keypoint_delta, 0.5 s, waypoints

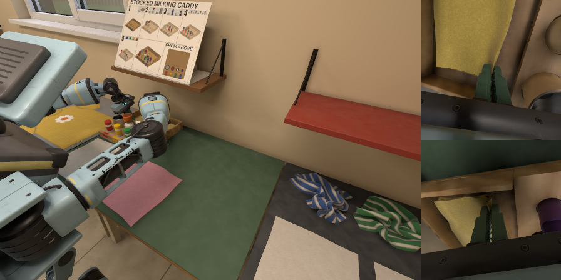R -239 564 880, -2 95 31, -48 26 -84, 4. L -418 561 986, 28 95 14, -49 26 -83, 4. Base. Camera 607, 3 57 82, 100 -5 0

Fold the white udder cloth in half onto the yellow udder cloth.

R500497499511494520490506483 L499497499491507484512494520
